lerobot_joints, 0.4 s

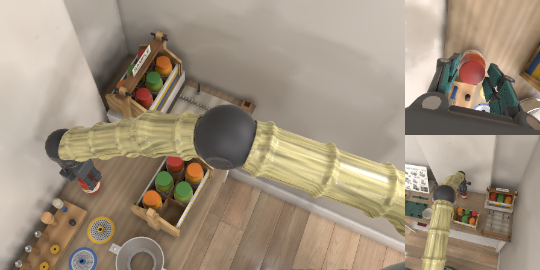R joints 106 -11 4 55 -2 -51 104, 956 -33 885, 0 0 -100, -100 2 0, 55. Torso joints 741. Camera 497 171 2003, 17 -40 -90, -89 -46 4
{"j1.pos": 105.7, "j2.pos": -11.1, "j3.pos": 4.3, "j4.pos": 54.7, "j5.pos": -1.8, "j6.pos": -50.6, "j7.pos": 104.0, "grip.pos": 49, "t1.pos": 741.3}

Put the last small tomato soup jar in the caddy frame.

{"j1.pos": 106.7, "j2.pos": -11.2, "j3.pos": 4.4, "j4.pos": 55.8, "j5.pos": -1.7, "j6.pos": -50.6, "j7.pos": 104.0, "grip.pos": 31, "t1.pos": 741.5}
